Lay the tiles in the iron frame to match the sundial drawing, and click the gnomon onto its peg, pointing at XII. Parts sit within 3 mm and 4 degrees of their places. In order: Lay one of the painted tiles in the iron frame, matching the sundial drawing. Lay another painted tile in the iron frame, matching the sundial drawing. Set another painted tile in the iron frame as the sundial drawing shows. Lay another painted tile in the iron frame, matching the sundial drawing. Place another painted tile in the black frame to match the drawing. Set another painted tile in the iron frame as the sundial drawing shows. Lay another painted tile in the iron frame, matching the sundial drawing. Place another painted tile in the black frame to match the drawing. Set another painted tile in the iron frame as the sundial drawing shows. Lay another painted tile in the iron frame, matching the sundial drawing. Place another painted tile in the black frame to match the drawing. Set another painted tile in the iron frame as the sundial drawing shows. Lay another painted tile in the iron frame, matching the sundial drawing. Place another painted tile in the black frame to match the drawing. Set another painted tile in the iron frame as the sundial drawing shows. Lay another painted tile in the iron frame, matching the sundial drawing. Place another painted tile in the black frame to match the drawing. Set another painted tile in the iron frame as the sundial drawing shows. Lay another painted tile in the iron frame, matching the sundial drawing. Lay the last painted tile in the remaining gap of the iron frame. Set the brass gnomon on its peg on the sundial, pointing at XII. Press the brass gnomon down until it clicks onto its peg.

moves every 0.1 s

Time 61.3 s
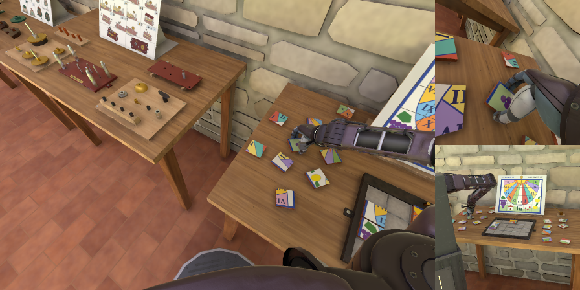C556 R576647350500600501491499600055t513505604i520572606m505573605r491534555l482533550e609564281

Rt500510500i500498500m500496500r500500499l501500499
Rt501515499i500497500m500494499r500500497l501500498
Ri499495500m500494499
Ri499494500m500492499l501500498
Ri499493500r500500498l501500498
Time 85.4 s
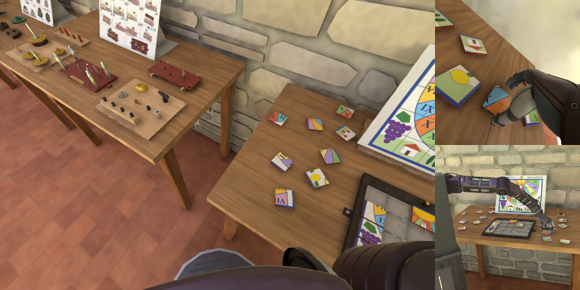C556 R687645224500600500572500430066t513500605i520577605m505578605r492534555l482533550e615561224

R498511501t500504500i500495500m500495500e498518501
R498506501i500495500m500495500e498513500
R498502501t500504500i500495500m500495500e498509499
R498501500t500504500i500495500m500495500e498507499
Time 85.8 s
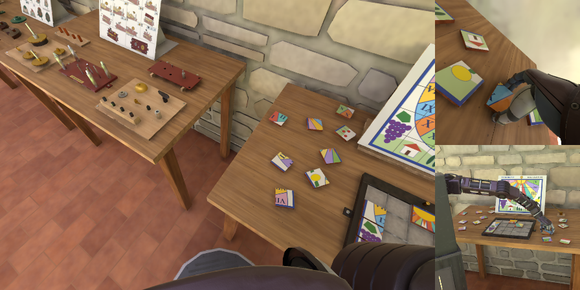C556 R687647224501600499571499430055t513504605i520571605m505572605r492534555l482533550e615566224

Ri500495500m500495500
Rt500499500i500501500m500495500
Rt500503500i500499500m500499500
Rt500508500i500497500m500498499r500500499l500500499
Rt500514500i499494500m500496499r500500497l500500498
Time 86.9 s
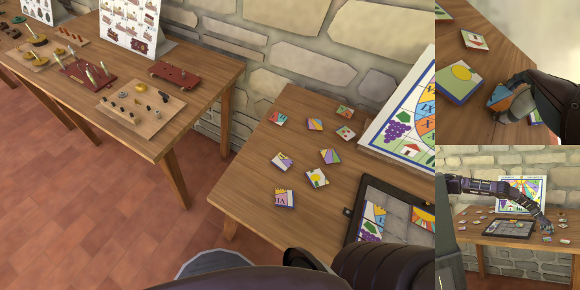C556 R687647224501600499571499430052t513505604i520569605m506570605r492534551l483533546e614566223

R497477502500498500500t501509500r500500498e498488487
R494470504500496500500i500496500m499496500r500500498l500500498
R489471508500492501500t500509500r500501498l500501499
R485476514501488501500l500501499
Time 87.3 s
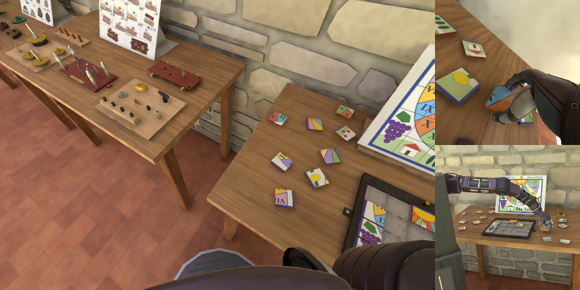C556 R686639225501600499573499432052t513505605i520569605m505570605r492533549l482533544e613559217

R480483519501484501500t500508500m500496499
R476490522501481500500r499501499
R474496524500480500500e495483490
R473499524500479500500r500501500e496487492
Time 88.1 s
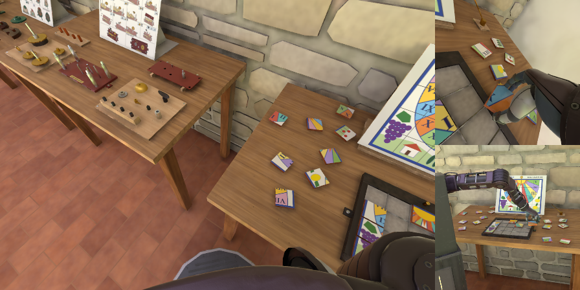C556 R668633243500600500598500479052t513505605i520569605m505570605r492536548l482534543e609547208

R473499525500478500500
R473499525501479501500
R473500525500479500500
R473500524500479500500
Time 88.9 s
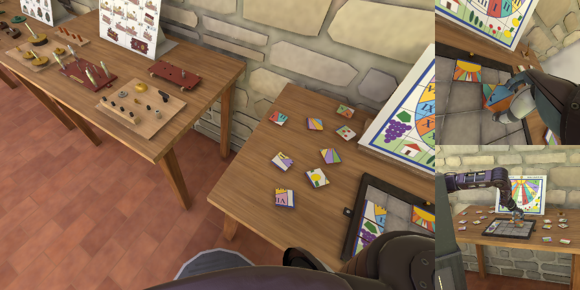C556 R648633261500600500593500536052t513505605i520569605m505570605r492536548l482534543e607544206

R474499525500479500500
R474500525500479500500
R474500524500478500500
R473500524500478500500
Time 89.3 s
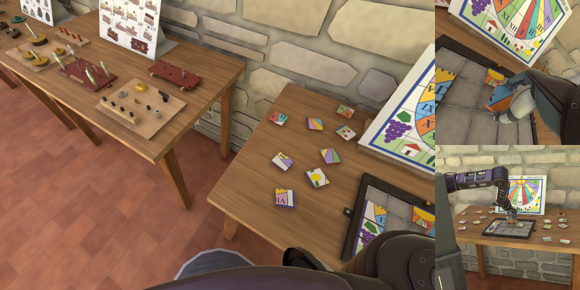C556 R639633270501600500580500561052t513505605i520569605m505570605r492536548l482534543e608543208

R474502523500480501500
R476505522500481501500
R481508518500485500500
R486509514501488500500
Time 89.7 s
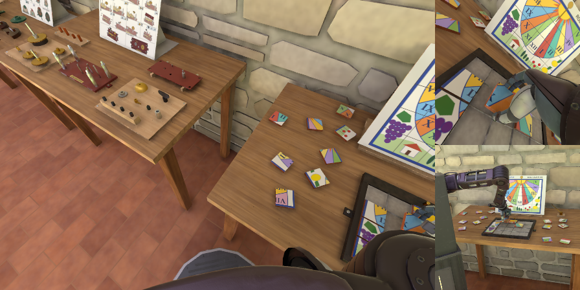C556 R630635278500600500562500578052t513505605i520569605m505570605r492536548l482534543e611544212

R490509509501493500500
R494507505500496500500
R496505502
R498502501500499500500
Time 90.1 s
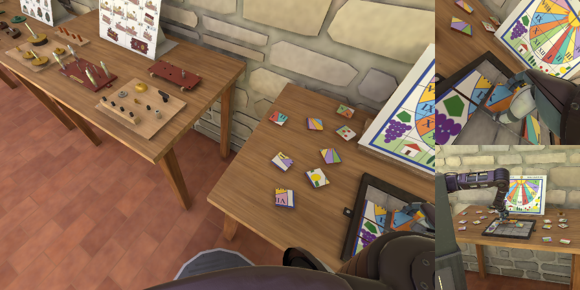C556 R628638281500600500556500583052t513505605i520569605m505570605r492536548l482534543e612547213

R499500501
hold
hold
R499505502
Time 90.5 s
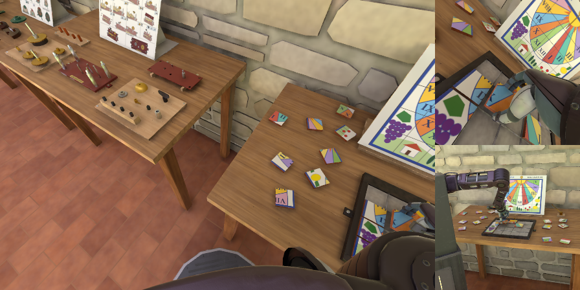C556 R628638281500600500556500583052t513505605i520569605m505570605r492536548l482534543e612547213

R499510502500501500500
R499511502
R499509502
R499506502
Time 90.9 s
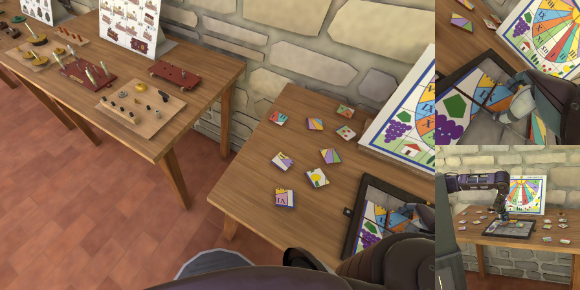C556 R628642281500600500557500582052t513505605i520569605m505570605r492536548l482534543e612551214

R499504501
hold
hold
hold
Rt500504500i500498500m500498500
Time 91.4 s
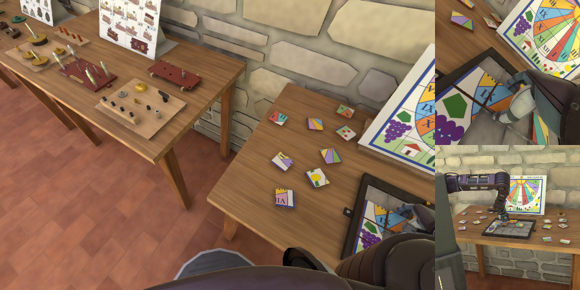C556 R628643281500600500557500582052t513505605i520569605m505570605r492536548l482534543e612552214

Rt499500500i500499500m500499500
Rt500498500i500502500m500502500
Rt500496500i500505500m500504500
Rt500496500i500506500m500505500
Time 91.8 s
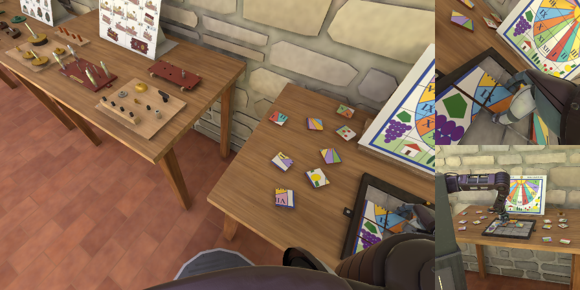C556 R628643281500600500557500582058t513502604i520573605m505572605r492536548l482534543e612552214

Rt500498500i500506500m500506500r500500501l500500501
Rr500500503l500498502
Rt500501500r500499503l500499504
R499497500
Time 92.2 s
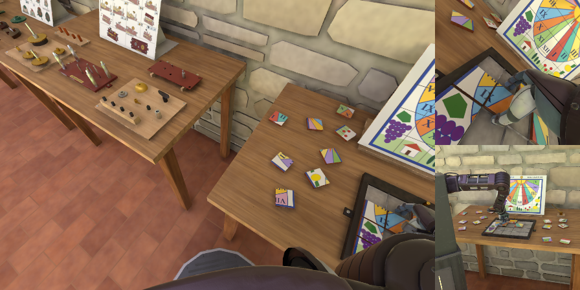C556 R628643281500600500557500582064t513500604i520577605m505577605r492535550l482533545e612552214

R499493500r500498503l500500502
R498490501r500498503l500500501
R498490501l500500501
R499492501r500500502l500500501
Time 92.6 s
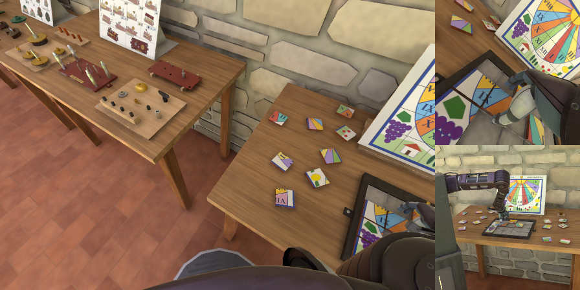C556 R628640281500600500557500582064t513501604i520577605m505577605r492533554l482533548e612549214

Rl501500501
Rl501500501
Rr500500501
Rl500500501
R498499502t500495500i500506500m500506500
R497496507499499500500
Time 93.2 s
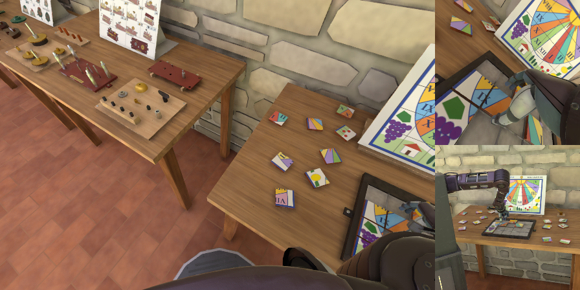C556 R628639282500600500557500582069t512499605i520580606m505580605r492533555l482533549e612548214

R494492515499498500500
R490489527500496500500
R486488539500495500500
R484489549500494500500
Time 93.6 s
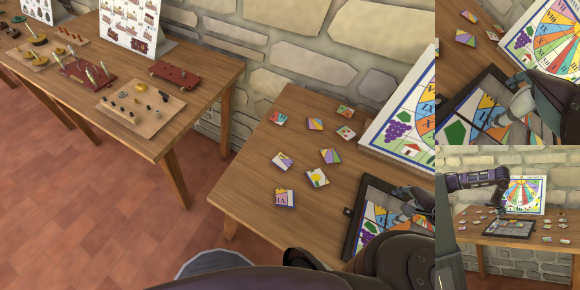C556 R624635293500600500552500585075t512496604i520583605m505583605r492533555l482533550e615546221

R481491556500493500500
R480494560500492499500
R479498560500492499500
R479499560500492500500
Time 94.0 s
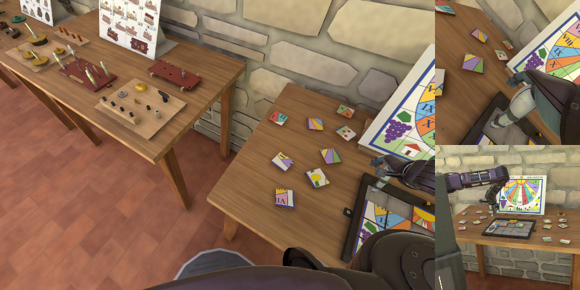C556 R618633312500600499545500590075t512496604i520583605m505583605r492533555l482533550e618548238

R480499560500492500500
R480499559500492500500
R480500559501492499500
R479499560501492499500
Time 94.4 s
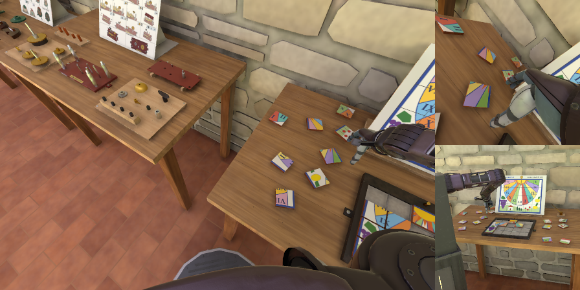C556 R611633334500600499535501594075t512496604i520583605m505583605r492533555l482533550e618553257

R479499560501492500500
R479499559500492500500
R480501558500492500500e480513549
R482503553501493499500e478511546
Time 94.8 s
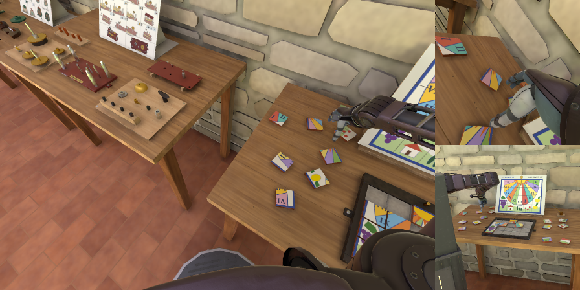C556 R604634357500600499525501597075t512496604i520583605m505583605r492533555l482533550e613560275

R484506548501494499500e476510542
R488509536501495499500e479511532
R491509525e483509523
R496508514501498500500
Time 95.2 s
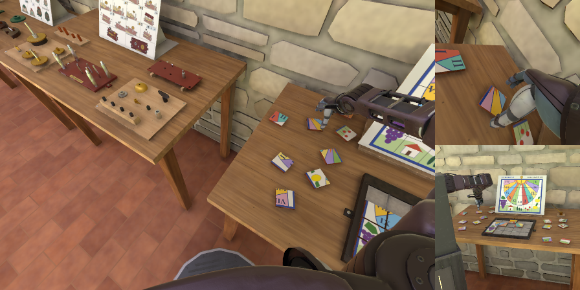C556 R599637373500600499518501598075t512496604i520583605m505583605r492533555l482533550e605563289

R497505507
R499503502
hold
hold
hold
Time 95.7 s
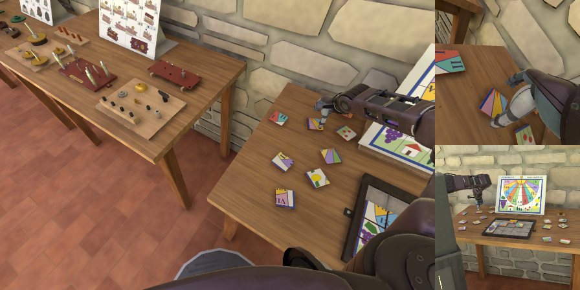C556 R599638374500600500517500599075t512496604i520583605m505583605r492533555l482533550e603565291

hold
hold
R500499497
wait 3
R499508498t500505500i500495500m500495500
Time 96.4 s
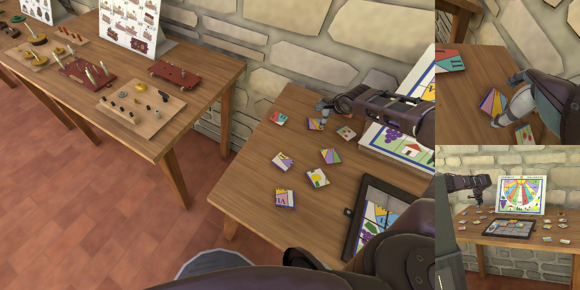C556 R599638374500600500517500599075t512496604i520583605m505583605r492533555l482533550e603564291

R499516498501499499500
R500520498t500505500m500495500
R500517499t500505500i500496500m500495500
R499512499t500505500i500496500m500495500
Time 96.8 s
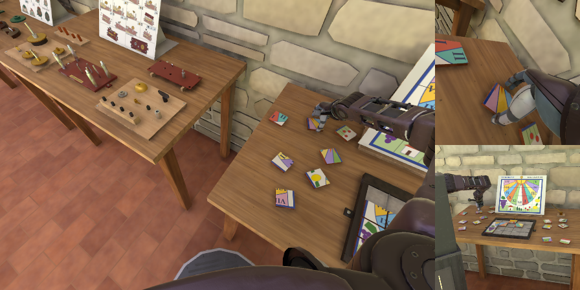C556 R599645373501600501516499599063t513501605i520578605m505577605r492533555l482533550e602568292

R499507499t500505500i500496500m500495500
R499503499t500505500i500496500m500495500
R499501499t500504500i500496500m500495500
Rt500504500i500496500m500499500
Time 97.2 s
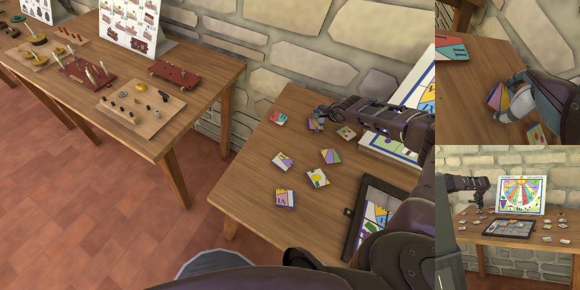C556 R599647373501600501516499599054t513506605i520573605m505572605r492533555l482533550e601569292

Rt500499500i499500500
Rt500505500i500499500m500498500
Rt500510500i500496500m500495499r500501498l500500498
Rt501513499i500494500m500493499r500500497l501500498
R499500499
Rt501513499i499494500m500493499r500500498l501501498
Rr500500498l500500498
Rr500500498
Rr500500498l500500498
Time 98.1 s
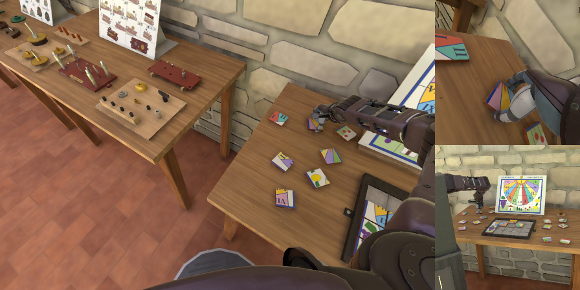C556 R599647373501600501516499599052t513508604i520572605m505572605r492533551l482533546e601569292

hold
Rr500500498l500501498
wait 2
R498491499t500511500r500501499l500501499
R499482499t500510500i500495500m500494500
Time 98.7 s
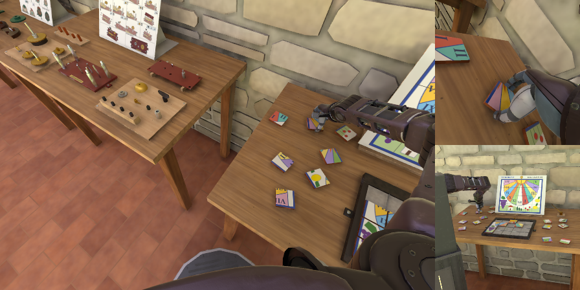C556 R599646373501600501516499599052t513508605i520572605m505572605r492533549l482534544e601568292

R501473496500503500500t500509500
R503470491500505500500i500496500m500495500r500501499
R505473485499510501500
R507479480499513501500t500509499
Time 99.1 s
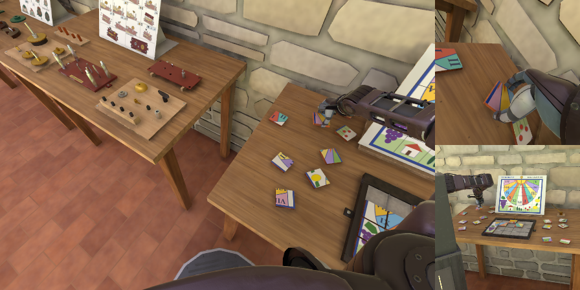C556 R601635370500600500525500597052t513507605i520572605m505572606r492535547l482535543e606564287

R510487475499517500500r499501500
R512494472500519500500i500497500m500496499
R513498470500521500500
R513500469500521500500t500508500
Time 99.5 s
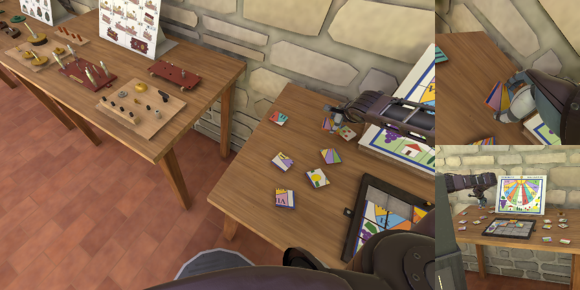C556 R605633359500600500548500588052t512507604i520572605m505572605r491536548l482535543e610561280

R512499470500521500500
R513500469500522500500
R513499470499522500500t501508500
R513499470499521500500
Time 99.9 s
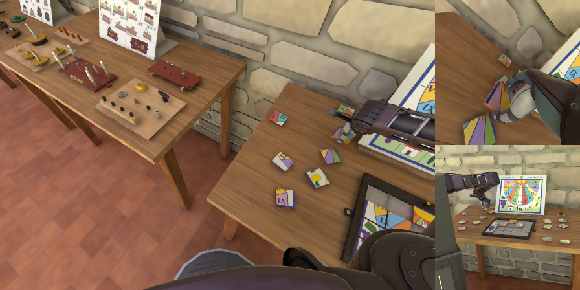C556 R610633348500600500571500570052t513507605i520572605m505572605r491536548l482535543e613559273

R512500470499521500500
R513500469500521500500
R512499470500521500500
R513499470499521500500
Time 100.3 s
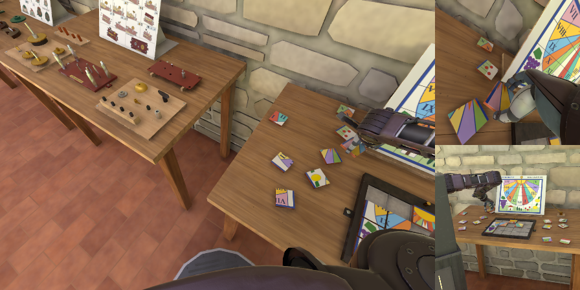C556 R616633337500600501588500548052t513507605i520572605m505572605r491536548l482535543e615558268

R513499470499521500500
R513500470499521500500
R513499470500521499500
R512500470500521499500
